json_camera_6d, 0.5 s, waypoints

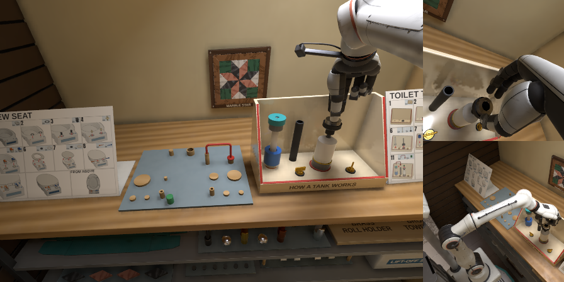R 369 -87 631, 15 83 54, 49 -54 69, 47, tips 21 32 177, 34 100 178, 9 101 178, -14 57 94, -30 56 83. Base. Camera 531, -5 -84 -54
{"arm": {"position": [0.369, -0.087, 0.631], "rotation": [-0.859, -0.162, 0.485, 0.489, -0.536, 0.688], "gripper": 0.047, "thumb": [0.021, 0.032, 0.177], "index": [0.034, 0.100, 0.178], "middle": [0.009, 0.101, 0.178], "ring": [-0.014, 0.057, 0.094], "little": [-0.030, 0.056, 0.083]}, "base": [0.000, 0.000, 0.000]}

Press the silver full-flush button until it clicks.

{"arm": {"position": [0.369, -0.087, 0.631], "rotation": [-0.864, -0.199, 0.462, 0.491, -0.537, 0.686], "gripper": 0.013, "thumb": [0.022, 0.048, 0.177], "index": [0.033, 0.083, 0.178], "middle": [0.009, 0.085, 0.178], "ring": [-0.014, 0.057, 0.094], "little": [-0.030, 0.056, 0.085]}, "base": [0.000, 0.001, 0.000]}
